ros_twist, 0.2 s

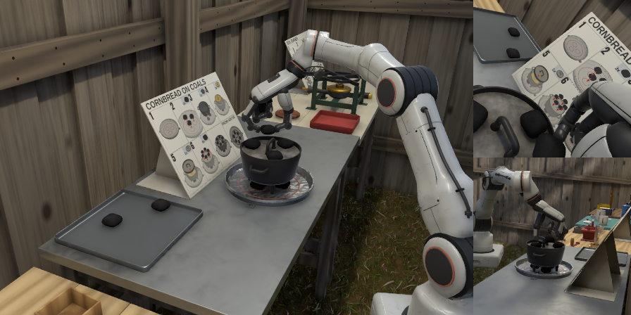R 452 -554 146, 0 0 -100, 98 20 0, 23, tips 24 36 155, 24 98 156, 9 64 89, -14 60 80, -31 59 72. Base. Camera 428 708 638, 8 -90 -42, -99 -10 2

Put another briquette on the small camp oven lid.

twist: {linear: {x: -0.005, y: 0.001, z: -0.069}, angular: {x: -0.02, y: -0.05, z: -0.04}}
gripper: {position: 0.008}
thumb: {thumb_x: 0.000, thumb_y: 0.000, thumb_z: 0.000}
index: {index_x: 0.000, index_y: 0.000, index_z: 0.000}
middle: {middle_x: 0.000, middle_y: 0.000, middle_z: 0.000}
ring: {ring_x: 0.000, ring_y: 0.000, ring_z: 0.000}
little: {little_x: 0.000, little_y: 0.000, little_z: 0.000}
cmd_vel: {linear: {x: 0.000, y: 0.000}, angular: {z: 0.00}}
